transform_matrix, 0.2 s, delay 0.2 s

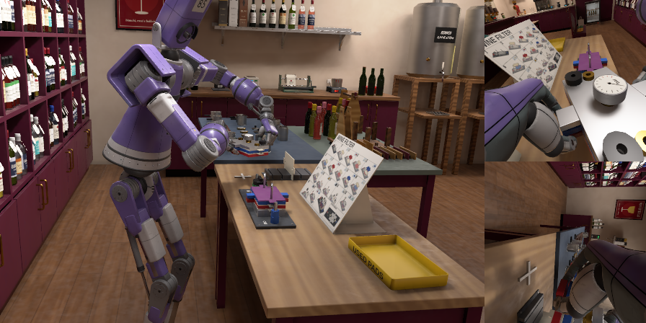R 229 251 156, 55 60 -58, -74 67 0, 12, tips 16 29 124, 16 66 125, 6 45 63, -10 42 56. L 325 358 158, -25 -28 -93, -74 67 -1, 12, tips 15 -28 124, 15 -65 125, 6 -45 63, -10 -43 56. Base. Camera 758 -1631 618, -24 94 -25, 96 26 4
right matrix: -0.389 -0.740 0.548 0.229 -0.428 0.672 0.604 0.251 -0.816 0.000 -0.578 0.156; gripper: 0.012; thumb: 0.016 0.029 0.124; index: 0.016 0.066 0.125; middle: 0.006 0.045 0.063; ring: -0.010 0.042 0.056
left matrix: -0.621 -0.744 -0.247 0.325 -0.687 0.668 -0.284 0.358 0.376 -0.007 -0.927 0.158; gripper: 0.012; thumb: 0.015 -0.028 0.124; index: 0.015 -0.065 0.125; middle: 0.006 -0.045 0.063; ring: -0.010 -0.043 0.056
base: 0.000 0.000 0.000

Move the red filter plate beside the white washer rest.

right matrix: -0.354 -0.785 0.507 0.201 -0.449 0.619 0.645 0.312 -0.820 0.001 -0.572 0.114; gripper: 0.000; thumb: 0.016 0.043 0.120; index: 0.018 0.052 0.121
left matrix: -0.571 -0.787 -0.233 0.290 -0.729 0.617 -0.297 0.427 0.377 0.000 -0.926 0.117; gripper: 0.000; thumb: 0.017 -0.045 0.119; index: 0.018 -0.048 0.119; ring: -0.010 -0.042 0.056
